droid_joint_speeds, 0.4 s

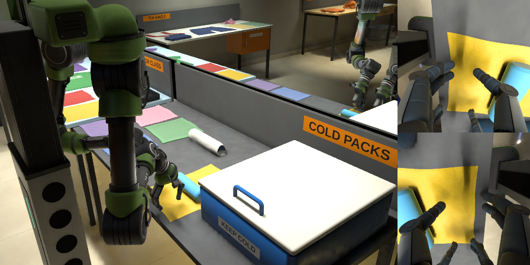R joints -53 -29 127 -32 -74 -124, 271 -61 846, 0 1 -100, -100 0 0, 68, tips 0 -43 145, 12 42 147, -12 42 147. L joints -50 -28 127 -31 -73 -129, 282 67 847, 0 0 -100, 100 -1 0, 34, tips 0 26 146, 12 -25 146, -12 -25 147. Torso joints 660. Base. Camera -263 -1050 1644, 52 74 -42, 81 -58 -4

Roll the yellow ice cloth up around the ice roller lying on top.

[-0.01, 0.01, -0.06, -0.02, 0.03, 0.04, 0.66, 0.000, 0.035, 0.000, 0.000, -0.036, 0.000, 0.000, -0.034, 0.000, 0.00, 0.00, -0.06, -0.01, 0.05, 0.04, 0.73, 0.000, 0.000, 0.000, 0.000, 0.000, 0.000, 0.000, 0.000, 0.000, 0.000, 0.000, 0.000, 0.000]
